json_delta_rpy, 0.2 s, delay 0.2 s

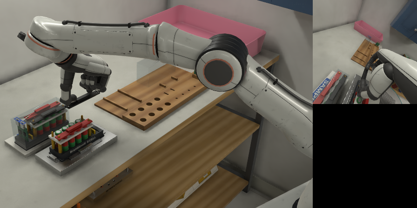R 690 348 913, 11 1 -99, 30 -95 2, 26, tips 24 33 155, 24 97 157, 9 64 89, -14 61 79, -31 59 72. Camera -343 787 1604, 70 -47 -54, -54 -84 4

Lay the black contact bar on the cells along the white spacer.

{"arm": {"position": {"x": -14.5, "y": 22.3, "z": -11.0}, "grip": 0.08}}
